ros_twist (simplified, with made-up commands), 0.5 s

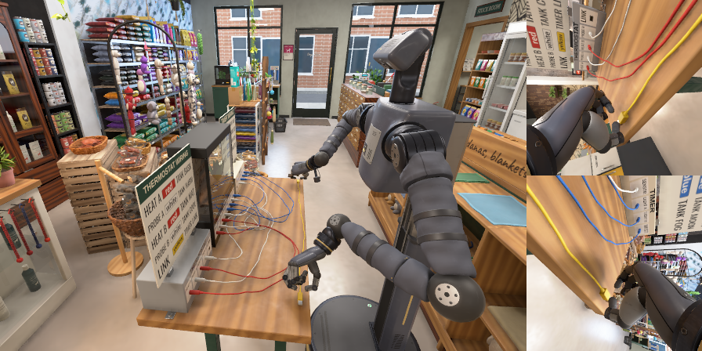R 345 -439 905, 0 -62 -78, 100 -1 0, 10, tips 18 30 106, 18 65 108, 6 43 74, -10 40 66, -21 39 60. L 343 339 905, 1 62 -78, -100 1 0, 10, tips 18 -29 106, 18 -64 107, 7 -44 74, -10 -40 66, -21 -39 59. Base. Camera 388 901 1526, 10 -91 -41, -99 -11 0

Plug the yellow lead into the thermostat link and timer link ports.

right_twist: {linear: {x: -0.002, y: -0.001, z: -0.015}, angular: {x: 0.00, y: 0.00, z: 0.00}}
right_gripper: {position: 0.010}
right_thumb: {thumb_x: 0.000, thumb_y: 0.000, thumb_z: 0.000}
right_index: {index_x: 0.000, index_y: 0.000, index_z: 0.000}
right_middle: {middle_x: 0.000, middle_y: 0.000, middle_z: 0.000}
right_ring: {ring_x: 0.000, ring_y: 0.000, ring_z: 0.000}
right_little: {little_x: 0.000, little_y: 0.000, little_z: 0.000}
left_twist: {linear: {x: 0.000, y: -0.003, z: -0.015}, angular: {x: 0.00, y: 0.00, z: 0.01}}
left_gripper: {position: 0.010}
left_thumb: {thumb_x: 0.000, thumb_y: 0.000, thumb_z: 0.000}
left_index: {index_x: 0.000, index_y: 0.000, index_z: 0.000}
left_middle: {middle_x: 0.000, middle_y: 0.000, middle_z: 0.000}
left_ring: {ring_x: 0.000, ring_y: 0.000, ring_z: 0.000}
left_little: {little_x: 0.000, little_y: 0.000, little_z: 0.000}
cmd_vel: {linear: {x: 0.000, y: 0.000}, angular: {z: 0.000}}
